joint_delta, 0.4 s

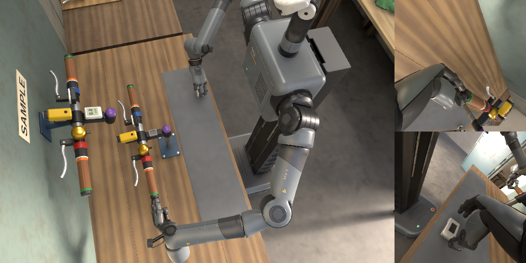R joints -24 83 -25 134 88 -39 -69, 255 -251 909, 1 0 -100, 0 100 0, 66, tips 17 6 123, 27 88 125, 6 88 125, -13 40 66. L joints 29 60 -35 70 124 -69 73, 583 288 1020, 2 -100 0, -25 -1 97, 9, tips 17 -33 123, 25 -59 125, 6 -59 125, -13 -40 67. Torso joints 819. Base. Camera 521 539 2210, -13 -39 -91, -97 25 3

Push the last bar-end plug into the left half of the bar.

R498501504495513500487501t500500500i500500500r500500500 L496500492541488531529491t501491497i500505498m500505498r500500497 B500500502
